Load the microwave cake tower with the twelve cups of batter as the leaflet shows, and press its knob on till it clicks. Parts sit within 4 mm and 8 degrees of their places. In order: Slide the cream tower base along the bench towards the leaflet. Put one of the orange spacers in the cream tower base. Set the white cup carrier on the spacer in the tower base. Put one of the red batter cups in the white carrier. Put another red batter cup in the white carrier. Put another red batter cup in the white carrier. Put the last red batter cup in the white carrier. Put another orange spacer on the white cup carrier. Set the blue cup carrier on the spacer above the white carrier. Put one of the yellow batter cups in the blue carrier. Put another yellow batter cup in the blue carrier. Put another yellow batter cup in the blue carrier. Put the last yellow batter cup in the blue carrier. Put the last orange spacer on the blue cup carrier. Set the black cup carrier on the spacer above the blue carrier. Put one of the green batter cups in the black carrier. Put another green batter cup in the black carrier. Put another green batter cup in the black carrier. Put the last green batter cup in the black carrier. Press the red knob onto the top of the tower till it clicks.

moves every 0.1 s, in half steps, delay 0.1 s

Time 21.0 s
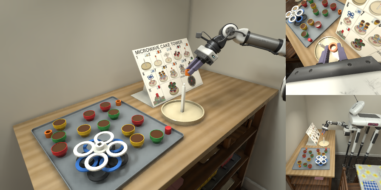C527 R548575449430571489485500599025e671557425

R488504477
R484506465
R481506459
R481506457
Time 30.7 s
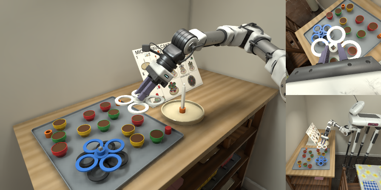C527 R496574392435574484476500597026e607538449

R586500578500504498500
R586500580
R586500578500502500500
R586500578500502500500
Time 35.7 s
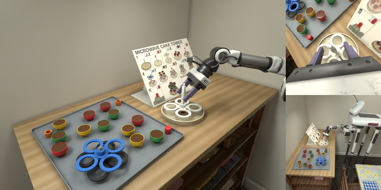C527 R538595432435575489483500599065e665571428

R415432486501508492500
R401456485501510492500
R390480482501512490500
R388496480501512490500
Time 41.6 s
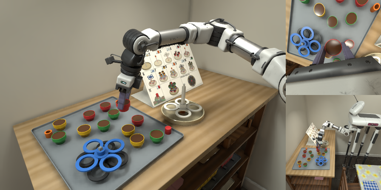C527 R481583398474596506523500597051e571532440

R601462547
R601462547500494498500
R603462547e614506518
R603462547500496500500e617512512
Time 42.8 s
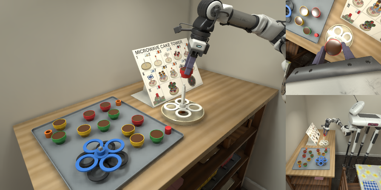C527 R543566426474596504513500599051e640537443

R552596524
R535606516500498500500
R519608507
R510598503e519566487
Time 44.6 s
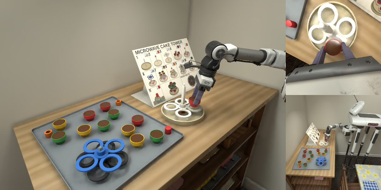C527 R554603431474597503512500599051e658563435

R502530500
R500524498
R500516500500500500510
R500508500
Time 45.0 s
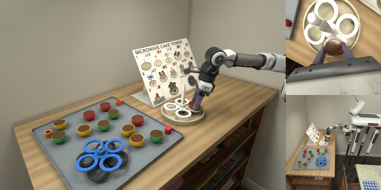C527 R554609431474597503512500599051e659566434

hold
hold
hold
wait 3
R498488500
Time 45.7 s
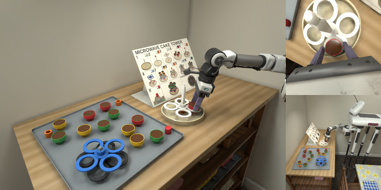C527 R554610431474597503512500599061e659567434

R492472503500506498500
R470452506500522496500
R447442510497538492500
R427446511495550490500
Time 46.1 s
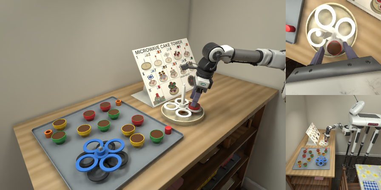C527 R550603432476597505521500598061e655563437

R417456514495556490505
R415466514495560490500
R415472514495562490500
R413476512493562490500
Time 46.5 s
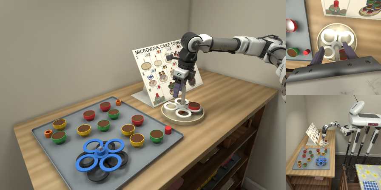C527 R534594435487599509558500582064e632551447

R413480512491562493500
R412482510492562495500
R412484510492562495500
R412486510490560495500
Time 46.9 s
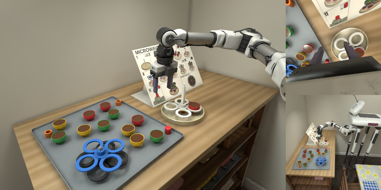C527 R516590437496600507587500549066e609544450

R412488510490560497500
R412490510490562499500
R410490508490562501500
R410494510490562501500e414506478
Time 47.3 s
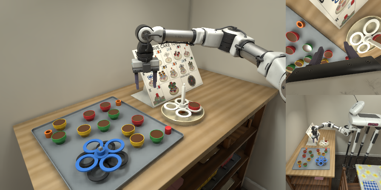C527 R498587439500600500600500508066e589541448

R410496510490560503500
R408500510490560503500
R408502510490560505500
R407506510490562507500
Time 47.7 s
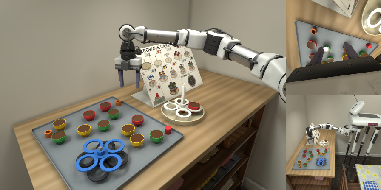C527 R479586441498600492594499466066e572542442

R407512512493562509500
R407524512493562509500
R409538512493560509500
R421558512495550508500
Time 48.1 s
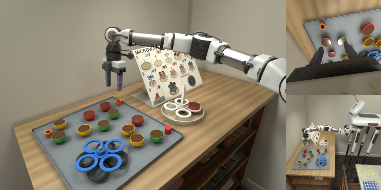C527 R460589442489599488571499429066e557544434

R438570508499540508500
R464560506500524506500
R486540505
R498520502500502502500
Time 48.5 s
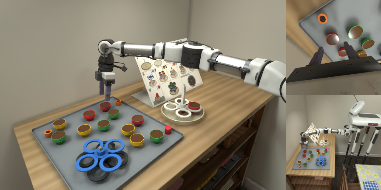C527 R450601444483598489551500414066e547550427

R500512500
hold
hold
hold
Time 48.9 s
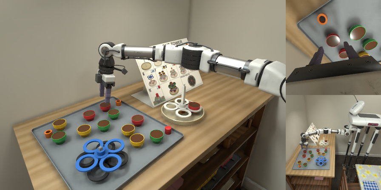C527 R449603444482598489551500414066e547551428

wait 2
R498510498
R496522496
R496534496
R496536496
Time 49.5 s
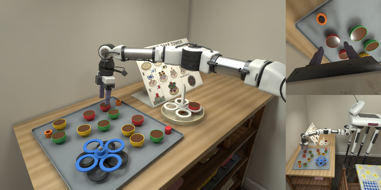C527 R449606443482598489551500414066e547552427

R498532498
R500526498500500500481
R500516500
R500508500
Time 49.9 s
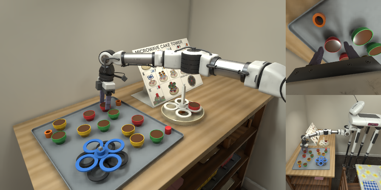C527 R449612443482598489551500414066e547556427

hold
hold
hold
hold
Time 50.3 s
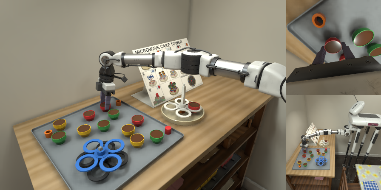C527 R449613443482598489551500414051e547556427

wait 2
R500486500
R504468500
R512438501500496500500
R526416502500492500500
R548406503500486500500
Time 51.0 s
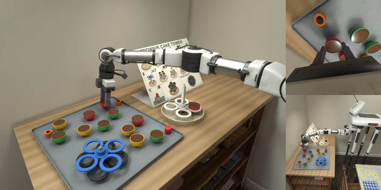C527 R450607443482598489552500415051e548553428

R572414501500480500500
R594434501498474500500
R606452501498470498500
R614472502498468498500
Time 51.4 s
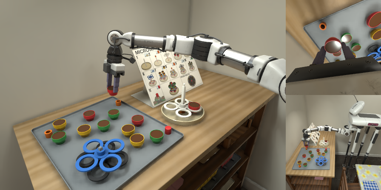C527 R463590443483598488562501422051e561545437

R618484502498468498500e607508545
R622496502498466498500
R620502502498466500500
R620510502498466500500
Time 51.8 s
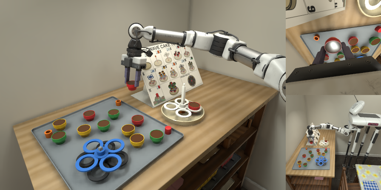C527 R487585444487598484578501438051e583545447

R620512502498466498500
R620516502500466498500
R619518504500466498500
R619522504498466500500
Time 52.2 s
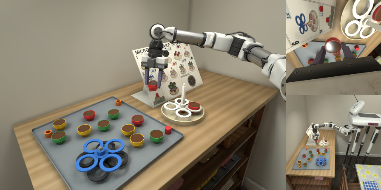C527 R511588444491598482591501458051e605548450

R618526502498468500500
R610534500498470500500e595536487
R596538501500474498500
R562538502500482498500
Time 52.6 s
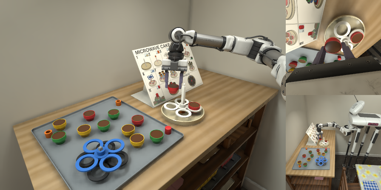C527 R534593445495598480598501479051e626553449

R532528502500490498500
R512520499
hold
R502504500
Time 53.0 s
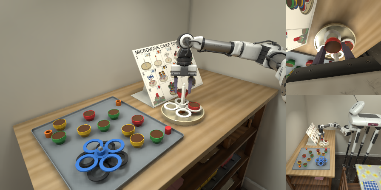C527 R543599445498598480599500487051e633557447

hold
hold
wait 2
R498508500
R498518498
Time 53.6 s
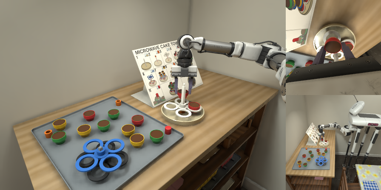C527 R543600445498598480599500487051e633558447

R498526496
R498528498
R498528498
R500528498
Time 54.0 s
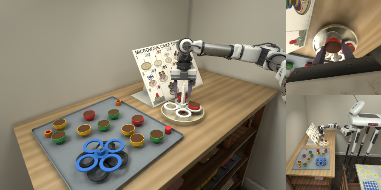C527 R543604445498598480599500487051e633560447

R500522500
R500516500500498502510
hold
R500502500500500500500
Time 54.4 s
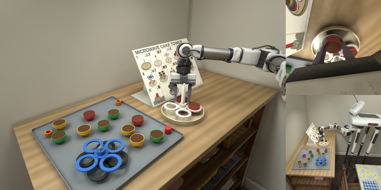C527 R543609445497598480599500488051e634562446

hold
R500500500
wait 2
R498488500
R496474500
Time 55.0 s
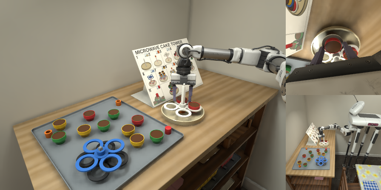C527 R543609445497598480599500487061e634562446

R482450501504498500500e480478507
R462438503506498500500
R432446501512496497500
R410466500516496497505
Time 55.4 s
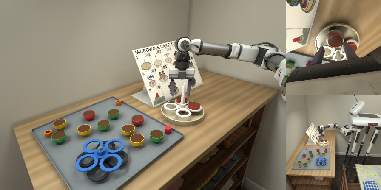C527 R539600445497598482599500488061e629558448

R396486497520494499500
R393500495520494499500
R396510481522494498500
R401512465524494498500
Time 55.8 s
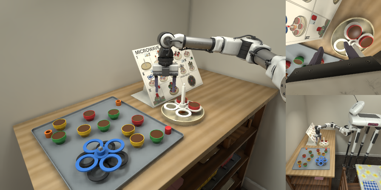C527 R520596445500600494600500492066e609551450

R412512444524492500500
R425510429522492500500e409490484
R440510418522494500500
R450510411522494500500
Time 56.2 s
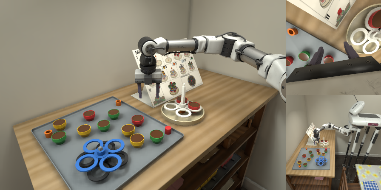C527 R502599434501600509600499497066e589547448

R456512413518494501500
R463516422516494501500
R476516448510496501500
R488514471506498502500
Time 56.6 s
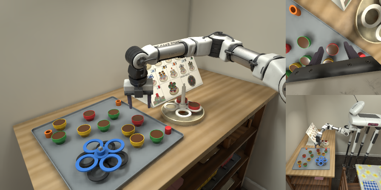C527 R492601417500597523600500501066e574544443

R495510488
R498506494
R498502498
hold
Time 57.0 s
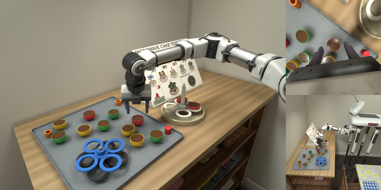C527 R491603413499597526600500502066e570545442

R500500500
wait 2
R500512500
R498522500
R498534500
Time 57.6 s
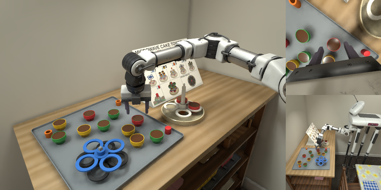C527 R491604413499597526600500502066e570545442

R498536502
R500534502
R500526500500500500481
R500516498
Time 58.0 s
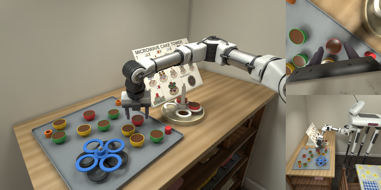C527 R490611413499597525600500502066e570548442

R500508500
hold
hold
hold
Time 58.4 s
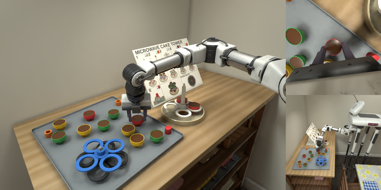C527 R490613413499597525600500502051e569549442

hold
R510490501
R524480504
R553466508500498500500
R581462510
R603460513500498500500
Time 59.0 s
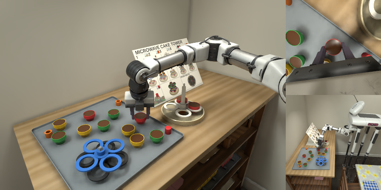C527 R495610414499597526600500502051e574547444

R611464514500496498500
R615466514500496498500e614486520
R615470514500496498500
R613474514
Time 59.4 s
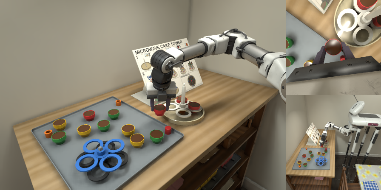C527 R517602417498597526600500505051e595543449

R603480513500498498500
R575490509
R544500505500498500500
R520504503
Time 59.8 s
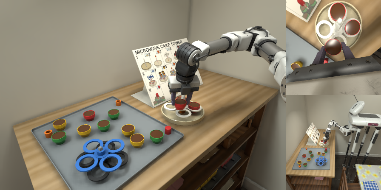C527 R537598420498596526600500506051e617541449

R510504501
hold
hold
hold
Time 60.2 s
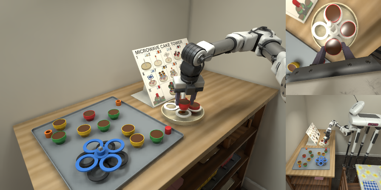C527 R540599420498596526600500507051e620542449

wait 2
R500508502
R500520502
R500528502
R500532502
R502532500
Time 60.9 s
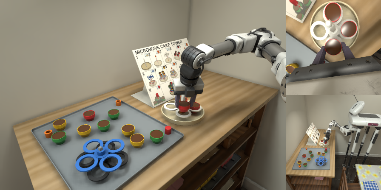C527 R540602420498596526600500507051e620543449

R502530500
R500522500
R500516500500500500510
R500508500
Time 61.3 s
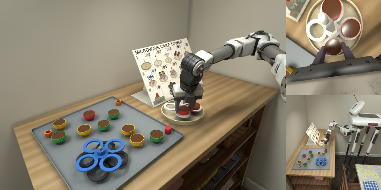C527 R540608420498597526600500507051e620546449

hold
R500500500
hold
hold
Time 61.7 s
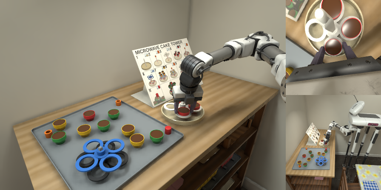C527 R540609420498596526600500507061e620547449

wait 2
R498486500
R492468501500498500500
R474444502500494500500
R450430503500488500505
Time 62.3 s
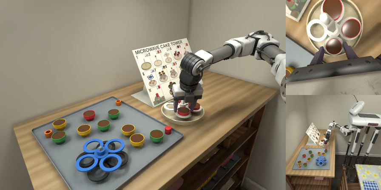C527 R540606421498596526600500507061e620545449

R420434506500482498500
R398452505500478498500e412484502
R384472506500474500500
R380486506500474502500
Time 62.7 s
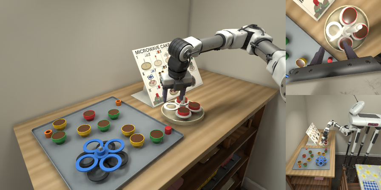C527 R525594421496597526598499519066e607539449

R378496508500474502500
R378502506500472500500
R378508506500472500500
R378512506502472502500
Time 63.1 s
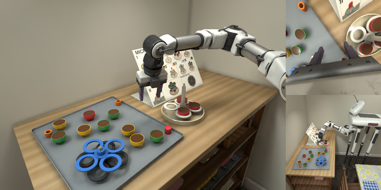C527 R501592422491597524593499536066e588540447

R378516508502474502500
R378518506500474502500
R380518508500472502500
R380518508502472502500
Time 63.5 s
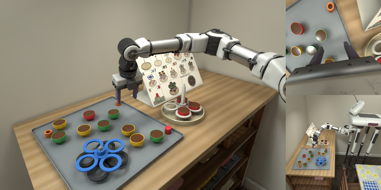C527 R476594423487597521585500553066e569542441

R380520508502472502500
R380522506502474502500
R386524508502474502500
R396524507502476502500
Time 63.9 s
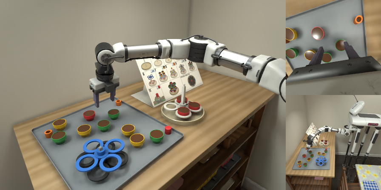C527 R452598424483597518573500568066e551546430

R426522505502484502500
R456516503502490502500
R480510505
R490506505
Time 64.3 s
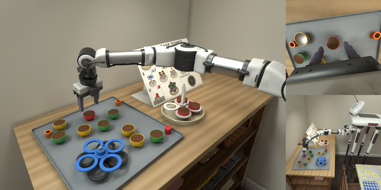C527 R436602425481597516564500577066e538549417

hold
R498502500500500500500
hold
R500500500
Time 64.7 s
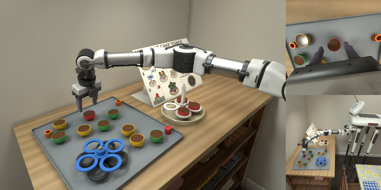C527 R434603425480597517563500577066e536550416

hold
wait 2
R500510500
R500522500
R502534500
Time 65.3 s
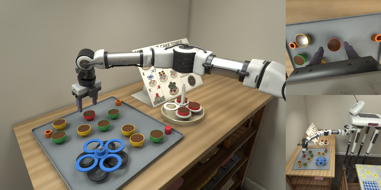C527 R434603425480597517563500577066e536550416

R502538500
R502536500
R500528500500500500481
R500516500
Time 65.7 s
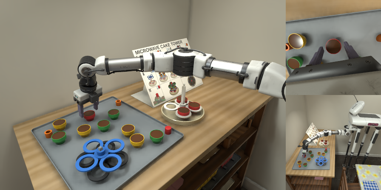C527 R435610425480597517563500577066e537553416

R500508500
hold
hold
hold
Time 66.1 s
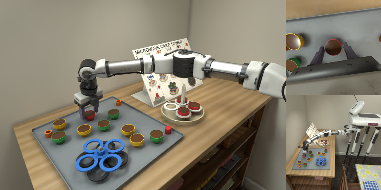C527 R435613425480597517563500577053e537554416

hold
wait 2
R502486500
R510470501500504500500
R534450504500518500500
